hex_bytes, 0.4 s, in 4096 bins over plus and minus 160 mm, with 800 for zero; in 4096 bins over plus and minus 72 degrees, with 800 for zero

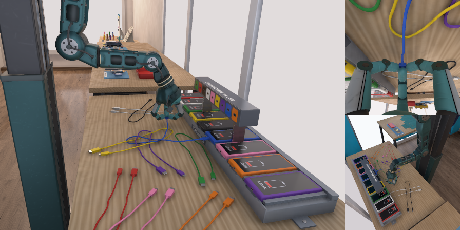R -8 384 970, -4 93 37, -90 -19 38, 8, tips 0 -17 137, 15 9 137, 2 -1 130. Base. Camera 412, 2 36 93, 100 -4 0

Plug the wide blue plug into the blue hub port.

7C88177218047FD80DFFF80081F7E87E57F27F48057F87F5800800800
